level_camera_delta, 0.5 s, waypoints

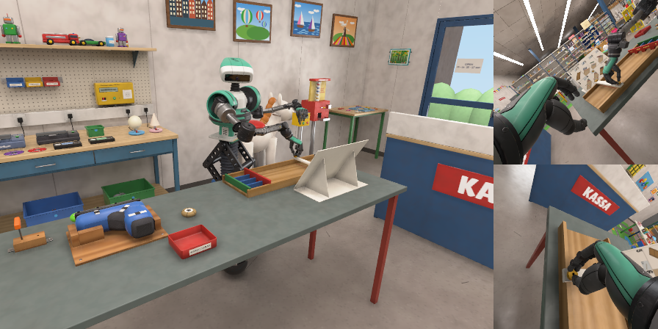R 344 616 2008, 2 100 -1, 99 -2 13, 4, tips 7 36 122, 25 50 124, 7 60 127, -10 43 56, -22 42 51. L 425 453 2330, 9 82 -56, -14 57 81, 50, tips 15 -14 124, 24 -79 125, 6 -79 125, -10 -40 66, -21 -39 59. Base. Camera 697, 1 33 94, 100 -2 0

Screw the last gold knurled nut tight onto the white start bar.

R500500500500499499496t511520493i497492496m498483492r500499500l500500500 L499500498501500499499t500499500i500500500r500500499l500500500 B500500500
